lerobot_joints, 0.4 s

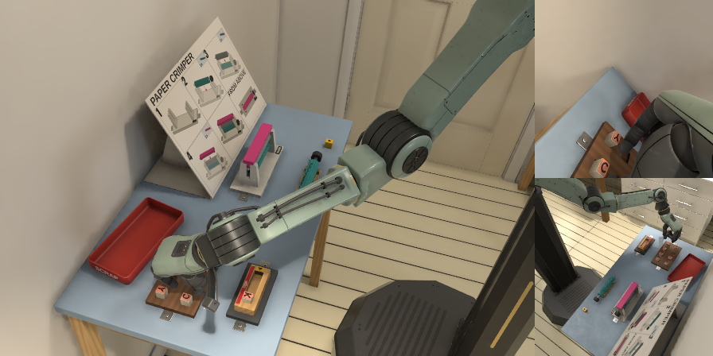R joints -62 37 50 -37 -73 52, 491 538 71, 4 -22 -98, 98 21 -1, 17, tips 20 30 149, 20 82 150, 8 52 89, -13 48 80. Torso joints 744. Camera 49 1020 992, 34 -63 -69, -87 -50 3
{"j1.pos": -62.2, "j2.pos": 37.1, "j3.pos": 49.7, "j4.pos": -36.6, "j5.pos": -73.2, "j6.pos": 52.5, "grip.pos": 15, "thumb_x.pos": 19.7, "thumb_y.pos": 30.5, "thumb_z.pos": 148.6, "index_x.pos": 20.0, "index_y.pos": 82.0, "index_z.pos": 150.3, "middle_x.pos": 8.2, "middle_y.pos": 52.1, "middle_z.pos": 89.4, "ring_x.pos": -13.4, "ring_y.pos": 48.2, "ring_z.pos": 79.6, "t1.pos": 743.9}

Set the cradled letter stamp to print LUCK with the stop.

{"j1.pos": -62.4, "j2.pos": 37.4, "j3.pos": 48.4, "j4.pos": -37.2, "j5.pos": -72.6, "j6.pos": 53.3, "grip.pos": 15, "thumb_x.pos": 19.4, "thumb_y.pos": 30.4, "thumb_z.pos": 148.5, "index_x.pos": 19.5, "index_y.pos": 82.0, "index_z.pos": 150.2, "middle_x.pos": 7.4, "middle_y.pos": 51.9, "middle_z.pos": 89.2, "ring_x.pos": -13.5, "ring_y.pos": 48.2, "ring_z.pos": 79.8, "t1.pos": 743.9}
